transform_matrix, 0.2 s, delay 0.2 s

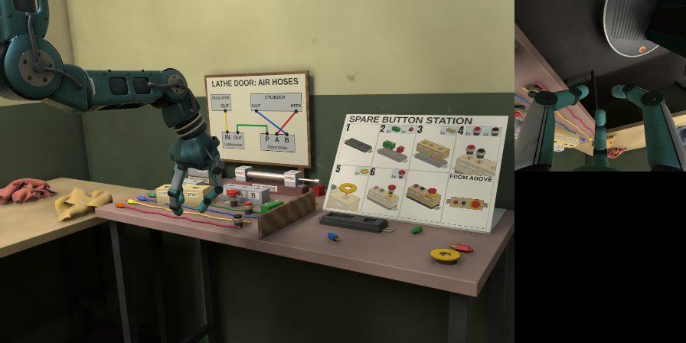R 336 108 96, -13 25 -96, -89 39 22, 42, tips 0 -30 153, 25 15 152, -25 15 152. Base. Camera -14 -818 366, 48 85 -21, 86 -50 -6
matrix: -0.430 -0.893 -0.130 0.336 -0.886 0.391 0.249 0.108 -0.171 0.222 -0.960 0.096; gripper: 0.042; thumb: 0.000 -0.030 0.153; index: 0.025 0.015 0.152; middle: -0.025 0.015 0.152
base: 0.000 0.000 0.000

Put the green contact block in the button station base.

matrix: -0.171 -0.983 -0.069 0.346 -0.982 0.164 0.098 0.090 -0.085 0.085 -0.993 0.105; gripper: 0.043; index: 0.026 0.015 0.152; middle: -0.026 0.015 0.152
